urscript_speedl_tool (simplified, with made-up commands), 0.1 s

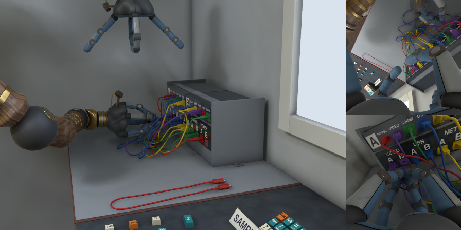R -89 339 1361, 92 11 36, 6 91 -42, 0, tips 0 -9 179, 12 0 178, 1 10 180, -13 -1 178. L -120 70 1157, 0 100 0, -20 0 98, 21, tips 0 21 163, 146 0 157, 0 -20 163, -146 0 157. Base. Camera 1209, -1 23 97, 100 3 0

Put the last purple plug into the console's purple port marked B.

right: speedl(in_tool([0.000, 0.000, 0.000, 0.00, 0.00, 0.00]), a=5)
right: rq_move(255)
right: set_thumb([0.000, 0.000, 0.000])
right: set_index([0.010, 0.000, 0.005])
right: set_middle([0.000, 0.010, 0.010])
right: set_ring([-0.010, 0.000, 0.005])
left: speedl(in_tool([0.000, 0.000, 0.000, 0.00, 0.00, 0.00]), a=5)
left: rq_move(227)
left: set_thumb([0.000, 0.000, 0.000])
left: set_index([0.000, 0.000, 0.000])
left: set_middle([0.000, 0.000, 0.000])
left: set_ring([0.000, 0.000, 0.000])
set_base([0.000, 0.000, 0.00])
